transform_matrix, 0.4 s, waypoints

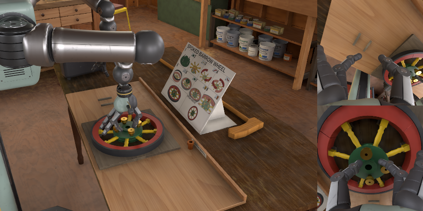R 417 -68 840, 2 -2 -100, -100 1 -2, 38, tips 0 -28 145, 23 102 129, 0 28 147, -23 102 130. L 453 260 924, -1 -1 -100, 51 -86 1, 40, tips 0 29 145, 23 -103 129, 0 -28 146, -23 -103 129. Base. Camera 84 -1168 1587, 34 80 -49, 92 -40 0
right matrix: -0.007 -1.000 0.018 0.417 -1.000 0.007 -0.020 -0.068 0.020 -0.018 -1.000 0.840; gripper: 0.038; thumb: 0.000 -0.028 0.145; index: 0.023 0.102 0.129; middle: 0.000 0.028 0.147; ring: -0.023 0.102 0.130
left matrix: 0.863 0.505 -0.005 0.453 0.505 -0.863 -0.010 0.260 -0.010 0.006 -1.000 0.924; gripper: 0.040; thumb: 0.000 0.029 0.145; index: 0.023 -0.103 0.129; middle: 0.000 -0.028 0.146; ring: -0.023 -0.103 0.129
base: 0.000 0.000 0.000

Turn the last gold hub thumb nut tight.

right matrix: -0.012 -1.000 0.021 0.417 -1.000 0.011 -0.018 -0.099 0.017 -0.022 -1.000 0.840; gripper: 0.036; thumb: 0.000 -0.027 0.145; middle: 0.000 0.026 0.147
left matrix: 0.863 0.505 -0.004 0.453 0.505 -0.863 -0.008 0.257 -0.008 0.005 -1.000 0.925; thumb: 0.000 0.030 0.145; ring: -0.023 -0.103 0.128
base: 0.000 0.001 0.000
